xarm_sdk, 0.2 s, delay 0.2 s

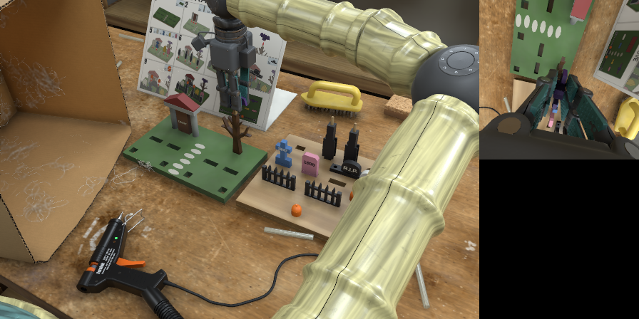R 834 -147 175, 0 0 -100, 89 -46 0, 17. Base. Camera -54 -280 782, 74 11 -66, 11 -99 -4
arm.set_servo_cartesian([834.0, -146.9, 175.2, -179.8, 0.1, 62.5])
arm.set_gripper_position(130)
base.move(0.0, 0.0, 0.0)

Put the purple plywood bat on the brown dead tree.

arm.set_servo_cartesian([832.4, -147.2, 167.8, -179.8, 0.2, 62.5])
arm.set_gripper_position(76)
